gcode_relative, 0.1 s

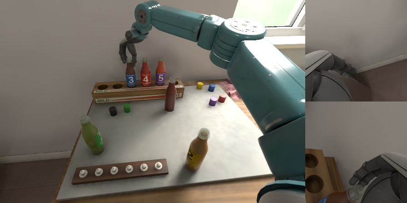R 731 -305 206, 5 1 -100, 99 16 5, 39, tips 15 20 124, 24 74 125, 6 75 125. L 403 398 323, 0 0 -100, -100 0 0, 96, tips 15 12 123, 21 -106 124, 4 -106 125. Base. Head -36 39. Camera 194 -50 447, 63 -45 -63, -58 -81 0

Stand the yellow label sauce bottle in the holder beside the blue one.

T1 G91 G1 X-1.5 Y0.5 Z13.0 A0.0 B0.0 C-0.3 S42.4
